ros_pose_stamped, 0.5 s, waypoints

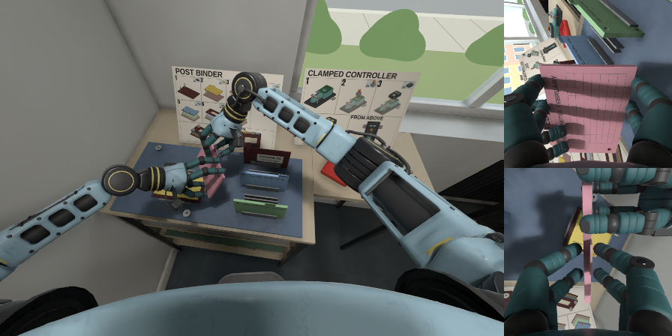R 483 103 200, -19 53 -83, -27 78 56, 13, tips 19 -15 131, 19 14 131, -19 14 131, -19 -14 131. L 408 106 167, 28 -80 -53, -18 50 -85, 99, tips 19 57 131, 19 -58 132, -19 -58 131, -19 58 132. Base. Camera 124 -1 651, 54 -3 -84, -5 -100 0
right_pose: {position: {x: 0.4831, y: 0.1026, z: 0.1999}, orientation: {x: 0.159, y: -0.942, z: -0.291, w: 0.050}}
right_gripper: {position: 0.0130}
right_thumb: {thumb_x: 0.0186, thumb_y: -0.0148, thumb_z: 0.1307}
right_index: {index_x: 0.0186, index_y: 0.0144, index_z: 0.1310}
right_middle: {middle_x: -0.0186, middle_y: 0.0145, middle_z: 0.1308}
right_ring: {ring_x: -0.0186, ring_y: -0.0144, ring_z: 0.1309}
left_pose: {position: {x: 0.4078, y: 0.1059, z: 0.1673}, orientation: {x: -0.148, y: 0.862, z: -0.478, w: 0.083}}
left_gripper: {position: 0.0992}
left_thumb: {thumb_x: 0.0187, thumb_y: 0.0572, thumb_z: 0.1311}
left_index: {index_x: 0.0186, index_y: -0.0581, index_z: 0.1316}
left_middle: {middle_x: -0.0186, middle_y: -0.0580, middle_z: 0.1314}
left_ring: {ring_x: -0.0186, ring_y: 0.0576, ring_z: 0.1318}
base: {forward: 0.0000, left: 0.0000, turn_left: 0.000}

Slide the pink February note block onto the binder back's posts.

right_pose: {position: {x: 0.4868, y: 0.0874, z: 0.2218}, orientation: {x: 0.164, y: -0.942, z: -0.290, w: 0.048}}
right_gripper: {position: 0.0203}
right_thumb: {thumb_x: 0.0186, thumb_y: -0.0183, thumb_z: 0.1308}
right_index: {index_x: 0.0186, index_y: 0.0179, index_z: 0.1310}
right_middle: {middle_x: -0.0186, middle_y: 0.0175, middle_z: 0.1309}
right_ring: {ring_x: -0.0186, ring_y: -0.0184, ring_z: 0.1309}
left_pose: {position: {x: 0.4080, y: 0.1071, z: 0.1665}, orientation: {x: -0.153, y: 0.864, z: -0.473, w: 0.081}}
left_gripper: {position: 0.0842}
left_thumb: {thumb_x: 0.0187, thumb_y: 0.0377, thumb_z: 0.1330}
left_index: {index_x: 0.0186, index_y: -0.0274, index_z: 0.1334}
left_middle: {middle_x: -0.0186, middle_y: -0.0270, middle_z: 0.1333}
left_ring: {ring_x: -0.0186, ring_y: 0.0282, ring_z: 0.1337}
base: {forward: 0.0000, left: -0.0001, turn_left: 0.000}
